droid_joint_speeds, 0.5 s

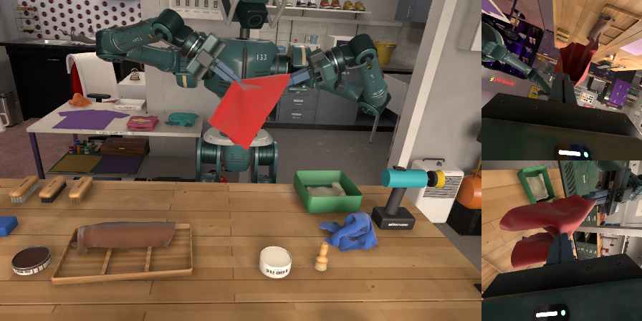R joints 109 40 -88 88 140 -62 45, 489 -37 426, 1 81 -58, 0 58 81, 2. L joints 73 45 -42 96 125 -80 -30, 450 102 422, -7 -89 -46, 99 0 -15, 2. Torso joints 495. Base. Camera 1352 -60 604, -90 5 -43, 3 100 6

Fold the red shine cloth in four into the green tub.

[-0.10, -0.01, -0.07, 0.01, -0.02, 0.10, -0.11, 1.00, 0.50, -0.26, -0.25, -0.38, -0.16, -0.61, 0.16, 1.00, 0.002, 0.000, 0.000, 0.000]
